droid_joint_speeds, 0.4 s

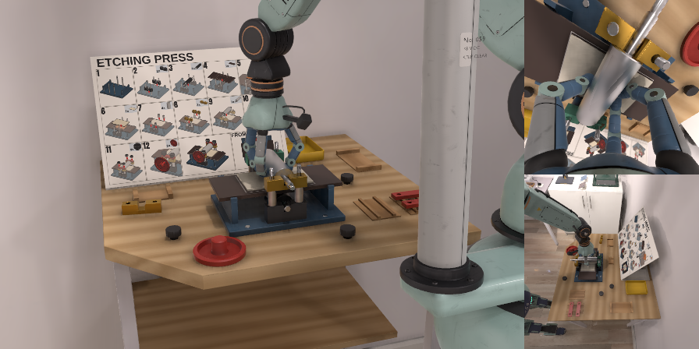R joints -30 33 103 -4 40 -56, 428 250 85, -1 0 -100, 3 100 0, 25, tips 0 -35 147, 6 11 140, -7 11 141. Torso joints 307. Base. Camera -558 561 482, 89 -27 -36, -30 -95 -2

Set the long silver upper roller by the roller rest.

[0.00, -0.03, 0.00, 0.00, 0.03, 0.00, 0.93, 0.000, 0.000, 0.000, 0.004, 0.002, 0.004, -0.003, 0.000, 0.003, 0.000, 0.000, 0.000, 0.000]
